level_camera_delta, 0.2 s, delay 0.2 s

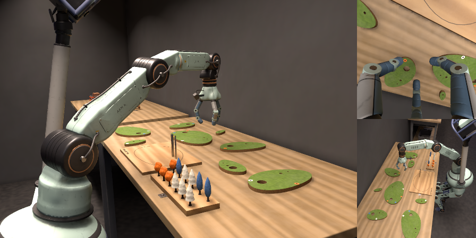R 127 272 1353, 0 100 0, -27 0 96, 64, tips 0 -40 147, 35 20 146, -35 20 146. Base. Camera 397, -1 19 98, 100 4 0

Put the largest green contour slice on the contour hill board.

R500500500500500500501t500500500i501500500m499500500 B502515502
